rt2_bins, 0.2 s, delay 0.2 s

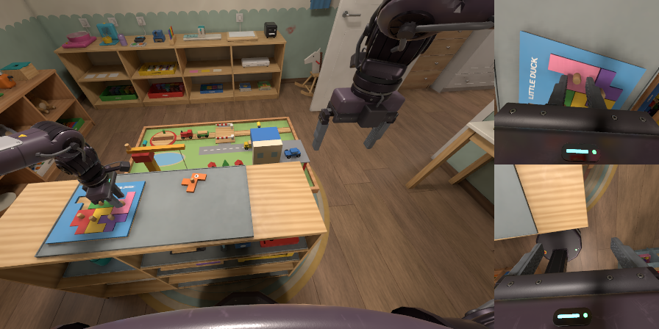R 425 -238 338, 0 0 -100, 0 -100 0, 110. L 469 425 58, 0 0 -100, -97 -25 0, 29. Base. Camera 123 -12 625, 65 -2 -76, -4 -100 -1

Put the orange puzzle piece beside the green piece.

0 128 128 128 128 128 128 0 139 102 131 128 129 136 187 128 128 128
